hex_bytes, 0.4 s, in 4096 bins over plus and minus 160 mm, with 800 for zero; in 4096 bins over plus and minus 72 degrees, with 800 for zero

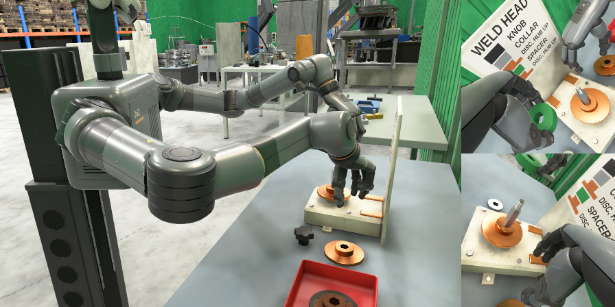R 273 382 723, 1 100 1, 79 -1 61, 55, tips 17 11 124, 27 82 125, 6 83 125, -13 40 67. L 306 298 911, -1 100 0, -71 -1 70, 42, tips 17 -16 124, 26 -75 125, 6 -75 124, -14 -43 56. Base. Camera 501, -1 34 94, 100 4 0

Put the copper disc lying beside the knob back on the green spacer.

672579A917F87FE8166C8800800800800800800800800800800800800973770803800800800B66800800800800800800800800800800800800800800800
